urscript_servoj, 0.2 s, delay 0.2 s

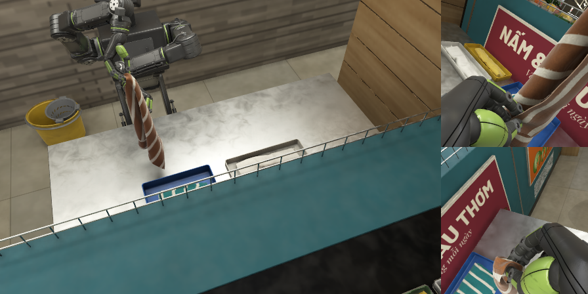R joints 143 9 -102 62 -86 103 -39, 548 -80 1353, 62 30 -73, 17 -95 -25, 0, tips 16 46 121, 21 61 125, 4 59 125, -13 54 122, -28 56 110. L joints 113 -1 -100 105 -133 108 5, 509 -76 1117, 81 -38 -45, -45 -89 -4, 0, tips 16 -49 121, 24 -55 126, 3 -50 124, -12 -48 122, -28 -50 110. Torso joints 383. Base. Camera 1592 -105 2164, -61 20 -77, 34 94 -2
servoj([2.4917, 0.1608, -1.7877, 1.0737, -1.5031, 1.7927, -0.6791]) # right
rq_move(255) # right
set_thumb([0.016, 0.046, 0.121]) # right
set_index([0.021, 0.061, 0.125]) # right
set_middle([0.004, 0.059, 0.125]) # right
set_ring([-0.013, 0.054, 0.122]) # right
set_little([-0.028, 0.056, 0.110]) # right
servoj([1.9658, -0.0246, -1.7489, 1.8258, -2.3253, 1.8798, 0.0915]) # left
rq_move(255) # left
set_thumb([0.016, -0.049, 0.121]) # left
set_index([0.024, -0.055, 0.126]) # left
set_middle([0.003, -0.050, 0.124]) # left
set_ring([-0.012, -0.048, 0.122]) # left
set_little([-0.028, -0.050, 0.110]) # left
set_torso([0.383])
set_base([0.000, 0.000, 0.0000])

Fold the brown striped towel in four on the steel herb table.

servoj([2.4985, 0.2420, -1.7918, 1.1754, -1.5357, 1.7489, -0.7667]) # right
set_thumb([0.019, 0.066, 0.110]) # right
set_index([0.021, 0.045, 0.119]) # right
set_middle([0.004, 0.050, 0.122]) # right
servoj([2.0434, 0.1266, -1.7415, 1.9764, -2.2800, 1.7341, -0.0892]) # left
set_thumb([0.019, -0.072, 0.108]) # left
set_index([0.019, -0.036, 0.117]) # left
set_middle([0.004, -0.045, 0.121]) # left
set_ring([-0.012, -0.049, 0.122]) # left
set_base([0.000, 0.000, 0.0003])
